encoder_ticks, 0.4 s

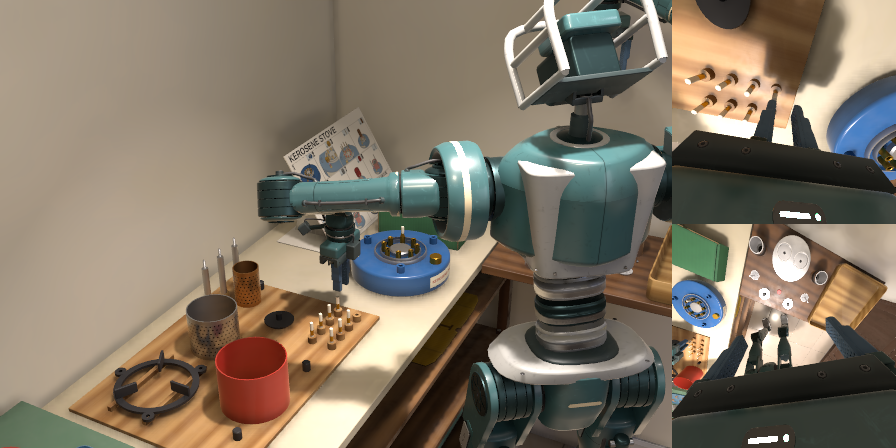R joints 136 27 -124 61 -51 102 -154, 524 -242 517, 0 0 -100, 0 -100 0, 110. L joints 76 78 -104 109 77 -66 89, 362 394 92, 0 1 -100, 81 -59 -1, 22. Torso joints 479. Base. Camera -1281 575 1101, 88 -9 -46, -12 -99 -3
3595,2355,636,2741,1470,3208,293,110,2909,2939,870,3294,2921,1301,3057,22,479,0,0,2048

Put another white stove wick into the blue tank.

3596,2355,636,2742,1470,3208,293,110,2861,2936,851,3266,2895,1363,3048,22,479,0,0,2048
